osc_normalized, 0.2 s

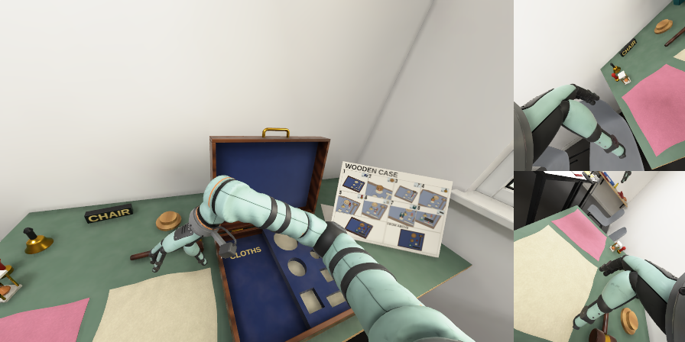R 470 -61 138, 0 0 -100, 34 94 0, 81, tips 13 -10 103, 18 89 104, 3 90 105. L 407 405 260, 0 0 -100, -100 0 0, 81, tips 13 10 103, 18 -89 104, 3 -90 105. Base. Head -31 17. Camera 212 -48 528, 71 -50 -49, -50 -85 13

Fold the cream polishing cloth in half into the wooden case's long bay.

[0.000, 0.003, 0.000, 0.000, 0.000, 0.000, -1.00, 0.000, 0.000, 0.000, 0.000, 0.000, 0.000, 0.000, 0.000, 0.000, 0.000, 0.003, -0.001, 0.000, 0.000, 0.000, -1.00, 0.000, 0.000, 0.000, 0.000, 0.000, 0.000, 0.000, 0.000, 0.000, 0.142, -0.030, 0.083, 0.000, 0.000]
